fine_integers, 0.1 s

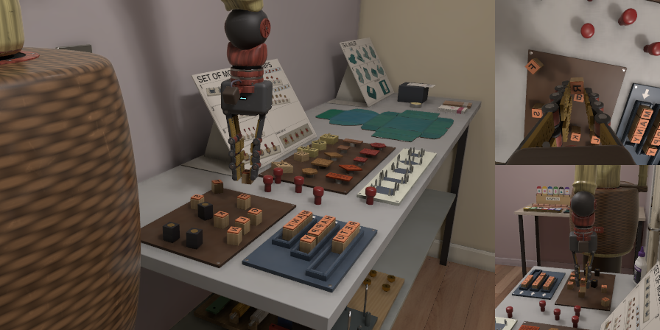R 591 21 76, 0 0 -100, 26 -96 0, 19. Camera -181 -488 395, 79 52 -32, 55 -84 1
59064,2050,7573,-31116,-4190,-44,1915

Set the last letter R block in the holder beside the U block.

56500,-3297,7879,-31223,-3441,-27,1130
